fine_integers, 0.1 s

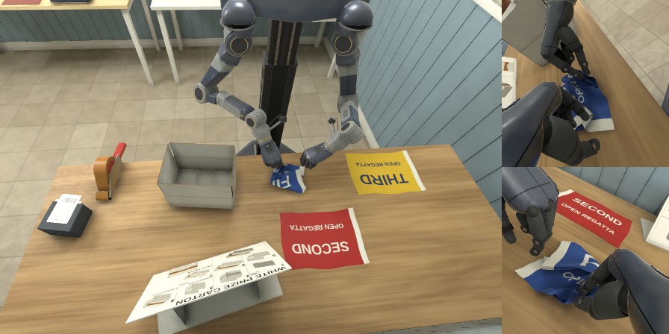R 386 -38 845, 0 34 -94, 98 20 7, 0, tips 15 39 125, 16 53 126, 7 45 63, -10 43 56, -22 41 51. L 395 90 859, 0 0 -100, -12 99 0, 17, tips 15 -24 125, 15 -70 126, 7 -44 74, -10 -41 66, -21 -39 60. Base. Camera 973 -227 1745, -54 6 -84, 5 100 3
38628,-3781,84474,-18104,-22562,-3943,0,1464,3874,12527,1637,5323,12605,651,4517,6256,-1005,4299,5590,-2167,4148,5090,39469,8981,85869,-1866,31344,-29,1749,1504,-2432,12472,1516,-6955,12578,669,-4408,7443,-993,-4065,6577,-2101,-3865,5988,0,0,0

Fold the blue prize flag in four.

38603,-4076,83326,-18120,-22559,-3944,0,1613,5699,11857,1919,3596,11926,652,4467,6290,-1013,4269,5581,-2103,4064,5173,39511,10749,86621,-1845,31359,6,1855,1496,-2389,12487,1497,-6971,12570,666,-4404,7449,-994,-4062,6587,-2071,-3870,5995,-3,3,-1
